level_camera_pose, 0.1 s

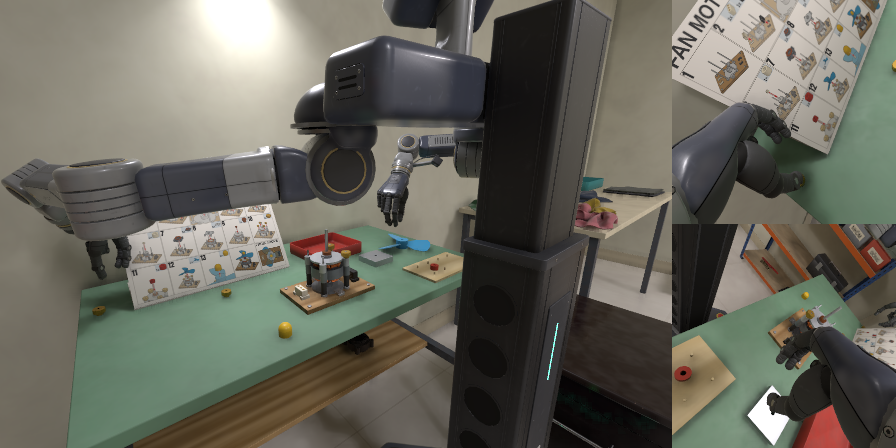R 177 236 922, 0 100 0, -55 0 -84, 40, tips 15 19 124, 24 74 125, 6 74 125, -10 41 66, -21 39 59. L -518 273 676, 0 100 -1, -2 -1 -100, 47, tips 15 -16 125, 24 -78 125, 6 -78 125, -10 -40 66, -21 -39 59. Base. Camera 388, 0 26 97, 100 2 0
R544559481500600500445500416040t500500500i500500500m500500500r500500500l500500500 L371568419500600499498499400047t500500500i500500500m500500500r500500500l500500500 B500500500

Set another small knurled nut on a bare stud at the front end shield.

R544559481500600500445500416039r500500499l501500500 L362576417499600500508500400047t500501500i501500500
